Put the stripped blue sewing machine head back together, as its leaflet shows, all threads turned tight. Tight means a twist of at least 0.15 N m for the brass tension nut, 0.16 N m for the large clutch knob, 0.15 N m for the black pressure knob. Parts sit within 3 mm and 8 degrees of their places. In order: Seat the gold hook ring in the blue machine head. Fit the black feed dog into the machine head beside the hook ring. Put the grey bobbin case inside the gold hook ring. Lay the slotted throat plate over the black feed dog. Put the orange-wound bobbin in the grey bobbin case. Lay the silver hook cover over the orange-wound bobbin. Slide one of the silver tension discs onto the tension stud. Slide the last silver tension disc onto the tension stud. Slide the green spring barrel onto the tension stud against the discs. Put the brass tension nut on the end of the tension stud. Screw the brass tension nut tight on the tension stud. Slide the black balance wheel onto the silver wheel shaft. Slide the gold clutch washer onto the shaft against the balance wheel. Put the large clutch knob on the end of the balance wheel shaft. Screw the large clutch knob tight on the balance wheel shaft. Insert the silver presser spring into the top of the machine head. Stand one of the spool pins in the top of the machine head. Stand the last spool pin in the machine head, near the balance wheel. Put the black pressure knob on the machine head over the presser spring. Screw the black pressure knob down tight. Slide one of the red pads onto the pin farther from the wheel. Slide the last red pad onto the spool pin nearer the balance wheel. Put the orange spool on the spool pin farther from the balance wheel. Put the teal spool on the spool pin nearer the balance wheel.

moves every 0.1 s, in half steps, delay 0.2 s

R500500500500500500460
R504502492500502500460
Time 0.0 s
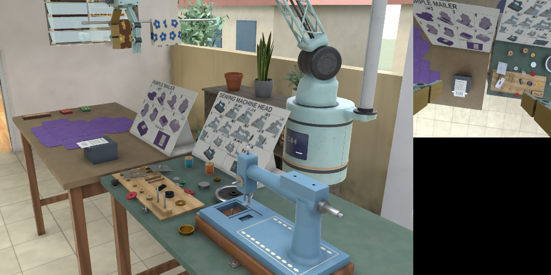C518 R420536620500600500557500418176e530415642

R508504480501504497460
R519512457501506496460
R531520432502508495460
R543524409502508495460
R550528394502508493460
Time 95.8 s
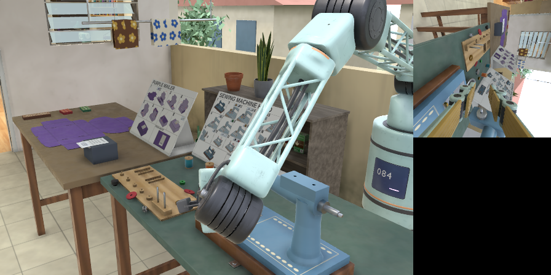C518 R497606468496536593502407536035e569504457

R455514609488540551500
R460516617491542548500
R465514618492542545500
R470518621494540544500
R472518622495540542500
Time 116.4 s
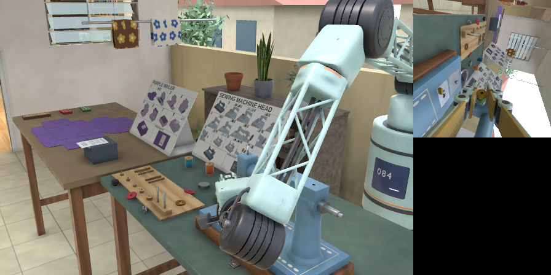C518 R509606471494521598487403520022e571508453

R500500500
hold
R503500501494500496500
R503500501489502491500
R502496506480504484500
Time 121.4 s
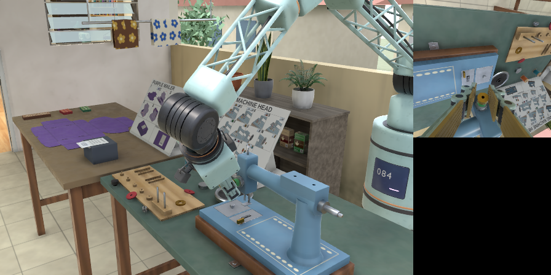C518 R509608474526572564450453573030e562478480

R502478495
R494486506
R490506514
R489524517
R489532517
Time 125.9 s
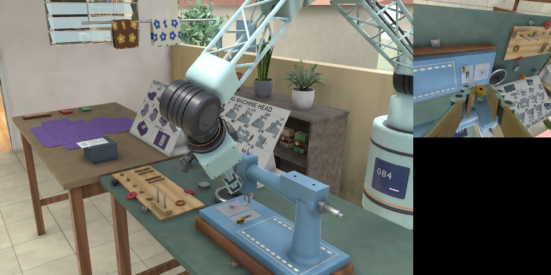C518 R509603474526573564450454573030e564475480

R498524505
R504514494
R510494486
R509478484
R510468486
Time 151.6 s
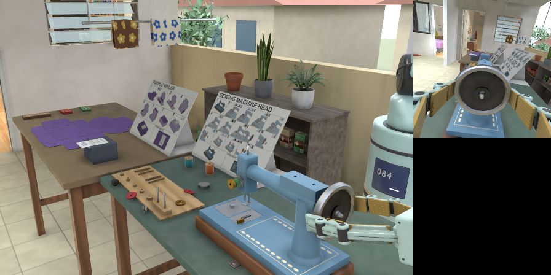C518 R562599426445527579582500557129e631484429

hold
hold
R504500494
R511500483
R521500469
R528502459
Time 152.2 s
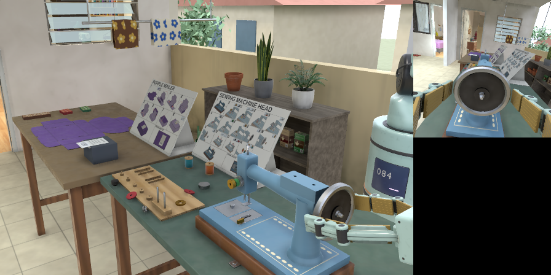C518 R562599425445527579582500557141e631484429

R534502450
R537502443498500501500
R523504433484500508500
R495506425462504518500
R456510433446512521500
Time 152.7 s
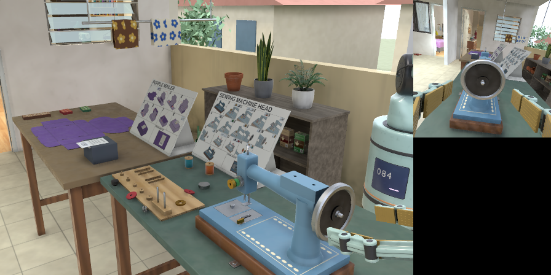C518 R571599412446528579583502556141e637489425

R420514452442518522500
R392518474442524522500
R379522493444526522500
R374522510447530523500
R375522524450532521500
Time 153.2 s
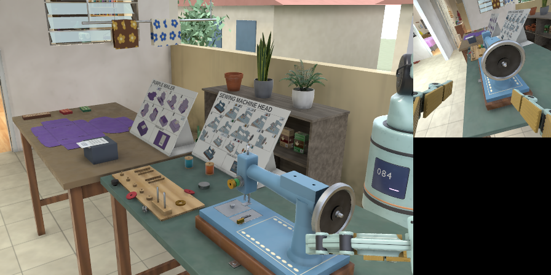C518 R554603399450551570586540532141e629488427

R378524538452532521500
R382524550456532520500
R387524558459534521500
R392524567460536520500
R398524578462536519500
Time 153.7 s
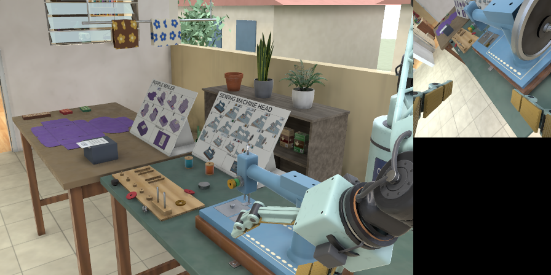C518 R523609408459568561578560485141e606484439

R405524586465538516500
R411524590467540516500
R417524597468540517500
R427524601470540517500
R433524606471542514500
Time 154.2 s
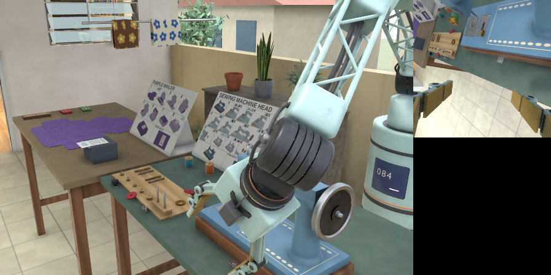C518 R497616429468579552554560441141e586478456

R439524610473542514500
R446524614475542513500
R455524615477542512500
R460524616479544512500
R467522617479546512500
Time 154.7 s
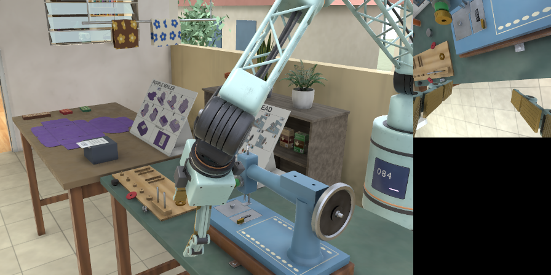C518 R482622454475586544520549415141e570471476

R472524622479546512500
R477524624481546511500
R483522622482546510500
R489520622482548510500
R494520623481550511500
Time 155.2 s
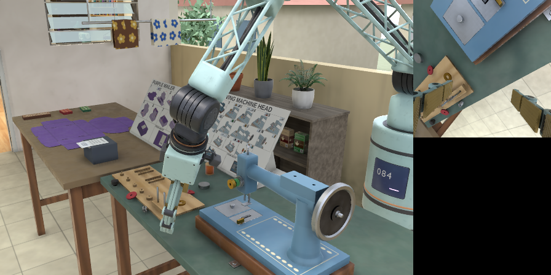C518 R473629489482592535473530408141e558466498

R500522621481552511500
R505520617481552511500
R506516597482548510500
R507512569486540509500
R506510540490530508500
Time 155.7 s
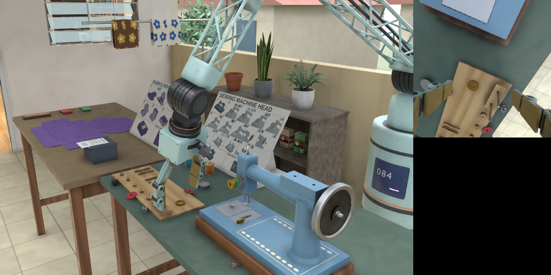C518 R472635518486596526435511425141e551460522

R502504518493520505500
R501500508497510503500
hold
hold
hold
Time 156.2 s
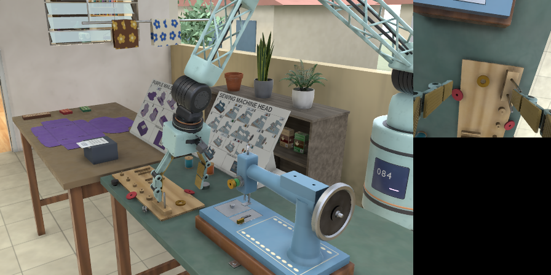C518 R473637529486597520417500444141e549458531

hold
R500500500500500500460
R500500500500500500460
R500500500500500500460
R503500501501500497460
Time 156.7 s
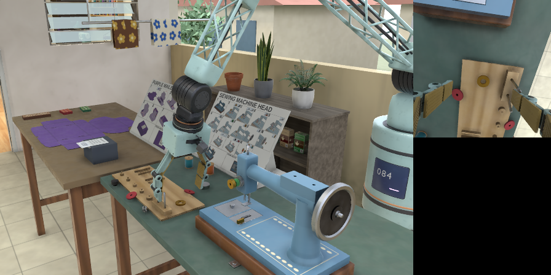C518 R473637529486597520418500443140e549458531

R508504506501502497460
R514508510501504497460
R521510518502504495460
R501502504501502497468
hold
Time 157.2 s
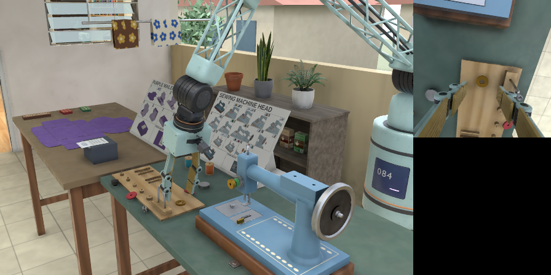C518 R473636529485597520418498443066e550457531

hold
R500502500
hold
hold
hold
hold
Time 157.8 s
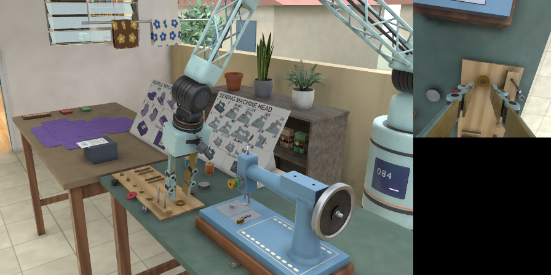C518 R473637529486597520417500444043e549458531

hold
R500506500
R497518499
R497526499
R498526501
R500518500
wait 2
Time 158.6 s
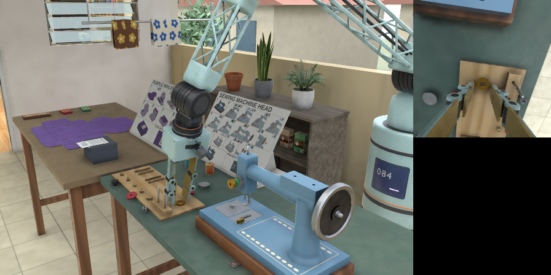C518 R473641529486597521417500444043e547461530

R500502500500500500490
R500502500500500500490
R500502500500500500490
hold
R500502500500500500494
hold
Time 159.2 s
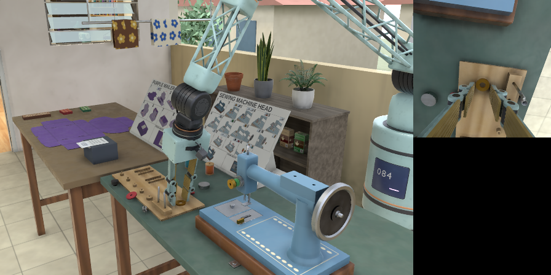C518 R473642529486597520417500444039e547461530

hold
R500502500500500500494
hold
R500496500
R500490500
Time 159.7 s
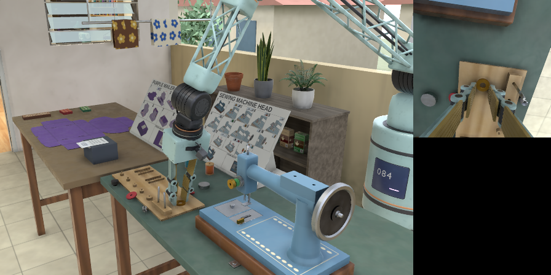C518 R473642529486597520417500444031e547461530

R500484500
R500484500
R500490500
hold
hold
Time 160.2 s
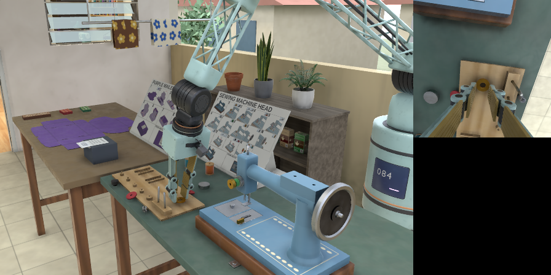C518 R473639529486597520417500444031e548459531

R500488500
R499470498502498499500
R501440491506488500500
R502418480511476501500
R505402460516468499500
R506396443520466497500
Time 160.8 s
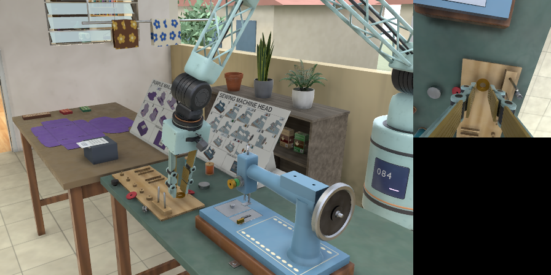C518 R473633528485597521420500441031e551455531

R509400427522466497500
R514406419523464498500
R518414411522464497500
R521418408522466497500
R526424404524466496500
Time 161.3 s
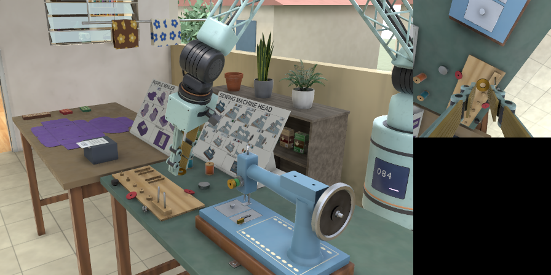C518 R475606513477593530442512419031e567442520

R529430401524466496500
R534434397525466493500
R538440396525466493500
R544446394527466493500
R548452394529464492500
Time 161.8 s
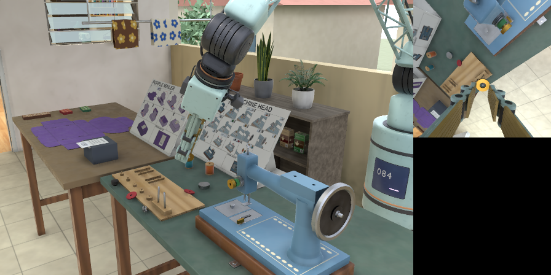C518 R482586488469587539471531409031e582436505

R552460395528464490500
R556464394530466490500
R563472394532468489500
R567480394534466488500
R573486399534466488500
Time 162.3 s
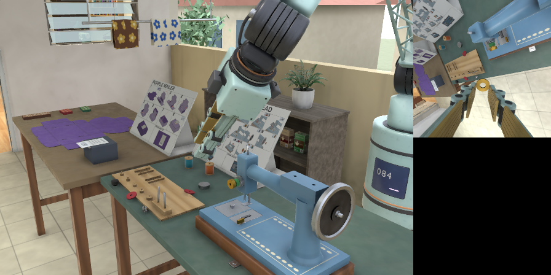C518 R495573460462579548504554416031e595438487

R578492401533468486500
R581500404537468485500
R584508407539468484500
R589516410539470484500
R594522417538472482500
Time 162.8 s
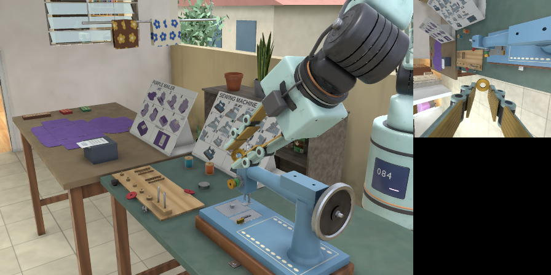C518 R515569434454568557534573441031e608446467

R596530422540472482500
R597538431542472481500
R600546436543474479500
R602554446545474478500
R601560456547476477500
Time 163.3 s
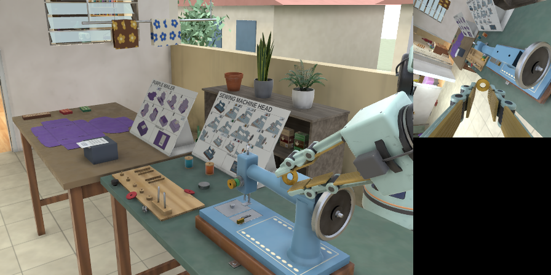C518 R539575413447554565558579482031e622461446

R601568469548476475500
R593574487552478472500
R579572507552480472500
R546562529548484475500
R520544546541490477500
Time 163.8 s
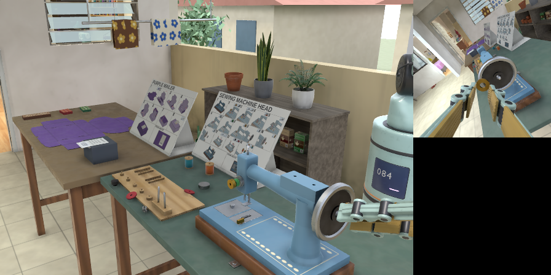C518 R566591403441537572573562529031e638482428

R494526551528494482500
R483510544515498488500
R480504533506500494500
R484502522501502497500
R493500511
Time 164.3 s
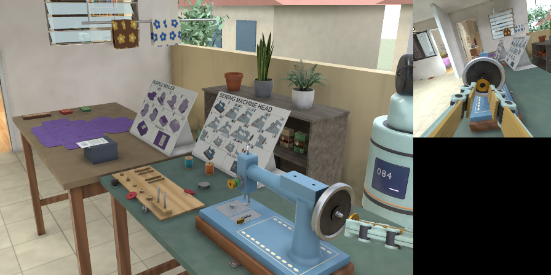C518 R570601413438523575577535554031e641491423

hold
hold
R499500503
R498498505
R495498510
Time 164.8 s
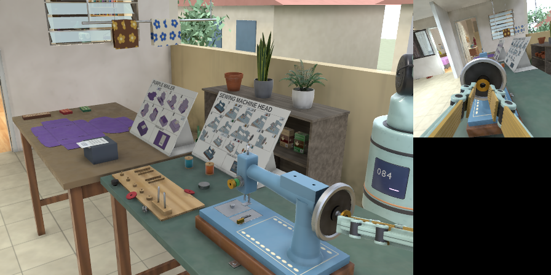C518 R568601416438523575578534553031e639490424

R494498513
R490500514
R492500513
R494500508
hold
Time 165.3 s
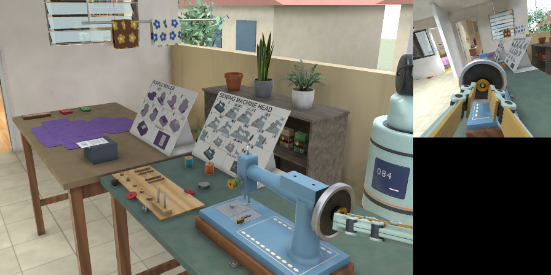C518 R567601418438523575577534553031e637488425

hold
R500500500500500500510
hold
hold
hold
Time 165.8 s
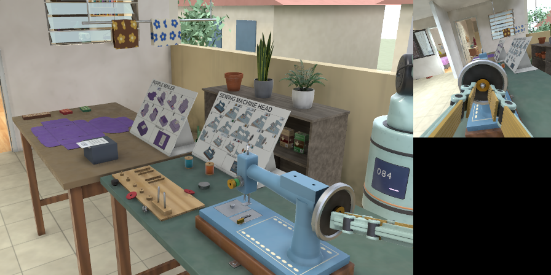C518 R566601419438523575578534553031e637488425

hold
hold
R501500497
R506500492
R510500486
R511500483
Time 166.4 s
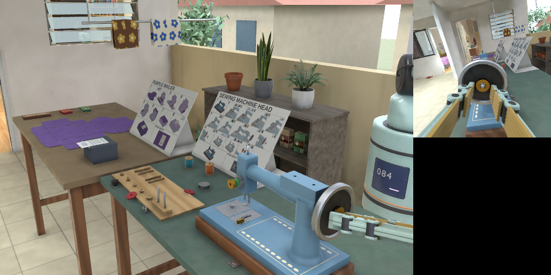C518 R566601419438523575578534553041e637488425

R508500487
R504500494
R502500499
hold
hold
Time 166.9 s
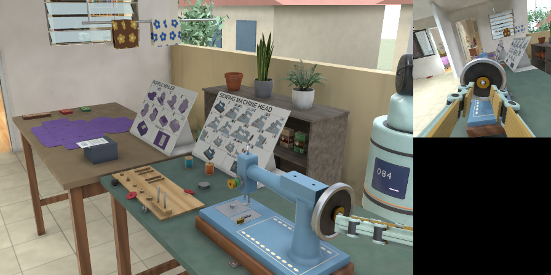C518 R568601416438523575578534553041e639489424

R513500483500500500509
R530498464497500499500
R560492452493500492500
R581484459486498484500
R579476502482498479500
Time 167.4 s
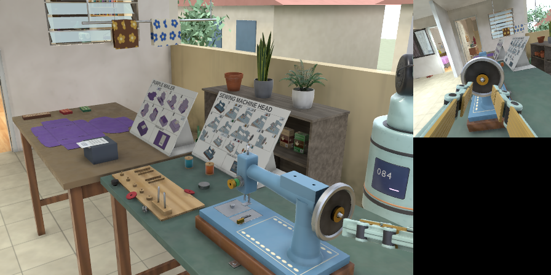C518 R571601412439524575578534553049e641490423

R566472549481498477500
R544472584481500477500
R532474599481502477500
R515476611481502477500
R502480622483502476500
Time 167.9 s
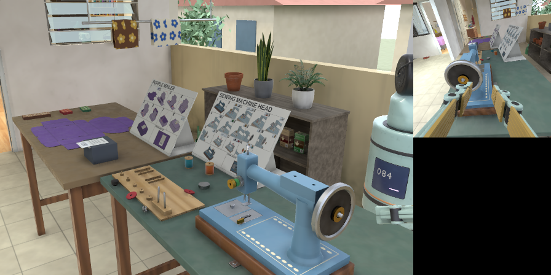C518 R590595419442545568581528551050e651468433

R493484625484504478500
R481490627484504478500
R472492626485502480500
R465496626485502480500
R460500622487502481500
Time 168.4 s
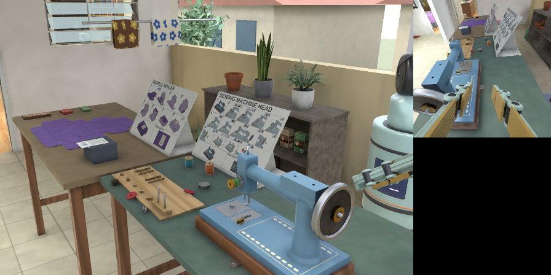C518 R588591451449564558584521550050e647438457

R453504622487500481500
R449508615488500483500
R446510612487500486500
R443512604487498486500
R443514598489498487500
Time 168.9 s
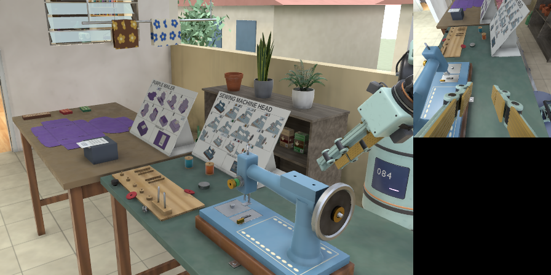C518 R576592482460577549586514549050e635421483

R442516590490498489500
R442518584490498491500
R442516582490498491500
R440520576490496491500
R437522575491496493500
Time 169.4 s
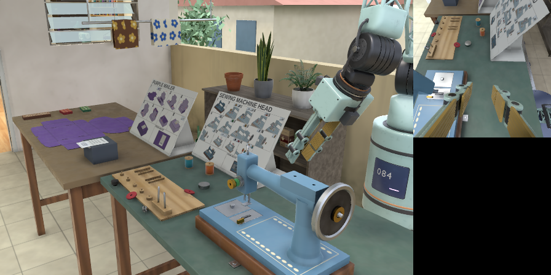C518 R561596506469586539587509549050e619415504

R435524575491498493500
R431526570491498493500
R431528569489496493500
R429530569489496493500
R422534569489496493500
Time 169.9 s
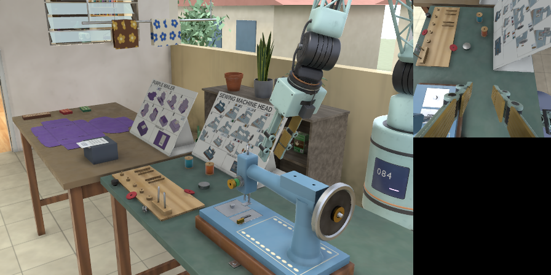C518 R546602523476592531586506550050e603415521

R417538567489496493500
R415540566489496493500
R416540563489498493500
R417542559489498493500
R417544554489496493500
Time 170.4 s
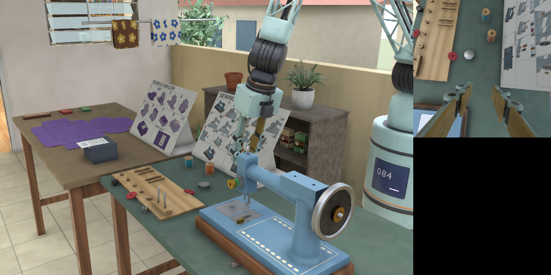C518 R523613543485597519585503552050e584422539

R418548550489496493500
R416554546487496492500
R423558541487496492500
R436556535487496494500
R453552523488496496500
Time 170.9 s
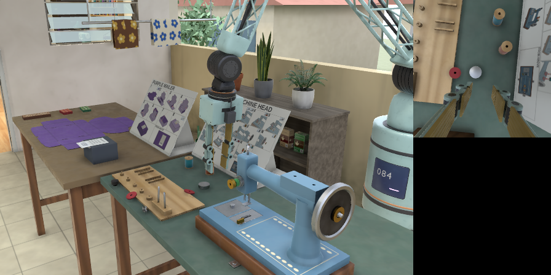C518 R502626556495600508584500555050e563436554

R472538512491498499500
R487528505494498500500
R498514501
hold
hold
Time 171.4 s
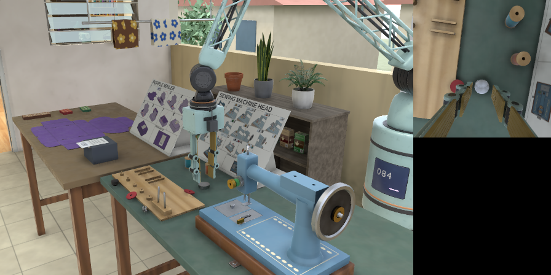C518 R493636560501600500582499557050e551449563

hold
R498510501
R498520501
R498528501
R498528501
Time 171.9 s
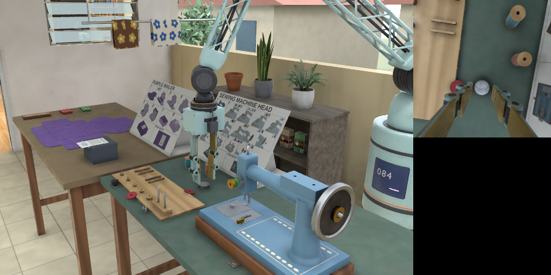C518 R493638560500600500582500557050e550449563

R500524500
R500518500
R500508500
hold
hold
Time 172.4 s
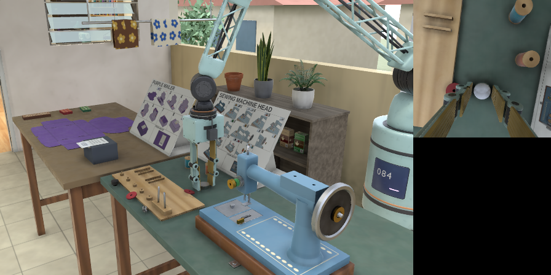C518 R493644560500600500582500557050e546454563

hold
R500500500500500500475
hold
hold
hold
hold
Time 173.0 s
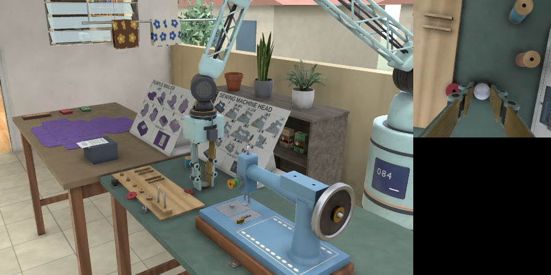C518 R493644560500600500582500557040e546454563

hold
R500494500
R500482500
R502456499503498501500
R506430498505492502500
R521410493510484505500
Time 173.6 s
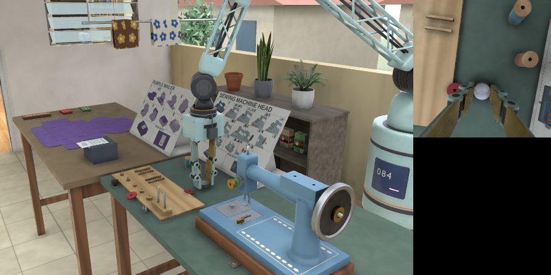C518 R493642560500600500582500557039e547453563

R541400484517476507500
R562402472522472507500
R576412463523472507500
R584424454523472505500
R588430448525472504500
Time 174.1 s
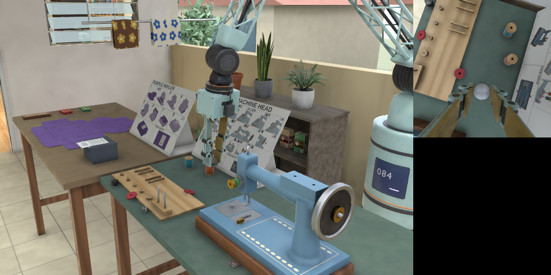C518 R503618556490599511570499571039e566434556

R588436444524474502500
R591442439523474500500
R588450438525474500500
R583458435525476500500
R577464435523478498500
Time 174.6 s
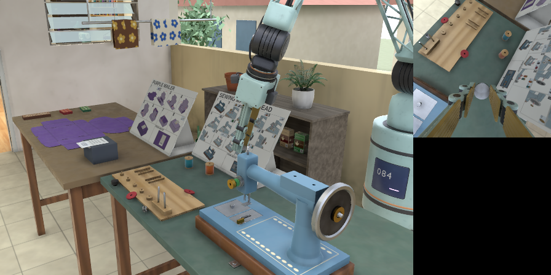C518 R526600542480594527550487585037e591417540

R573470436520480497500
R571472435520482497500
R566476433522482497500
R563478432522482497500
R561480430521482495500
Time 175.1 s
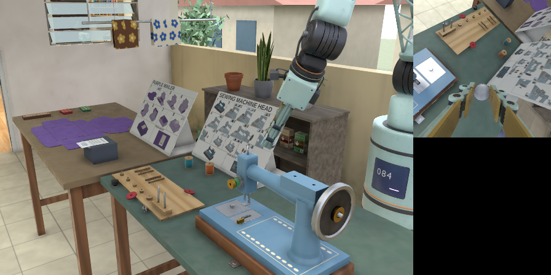C518 R544591526472588539535472589037e610411523

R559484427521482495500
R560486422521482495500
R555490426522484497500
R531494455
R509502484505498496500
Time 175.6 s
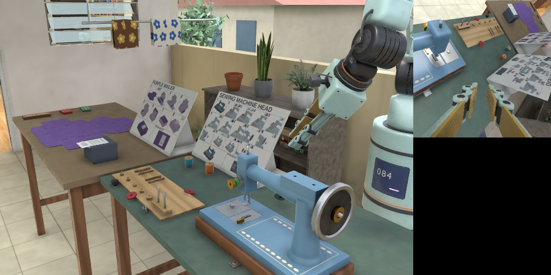C518 R560586508465579550518454587025e623413505

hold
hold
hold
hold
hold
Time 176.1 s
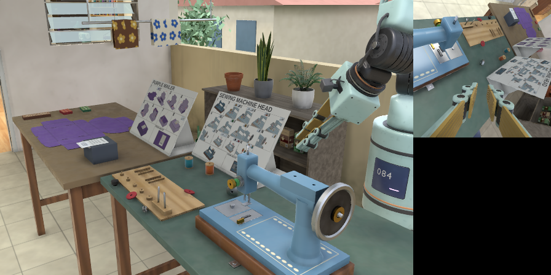C518 R564585502464576553514448584025e625415499

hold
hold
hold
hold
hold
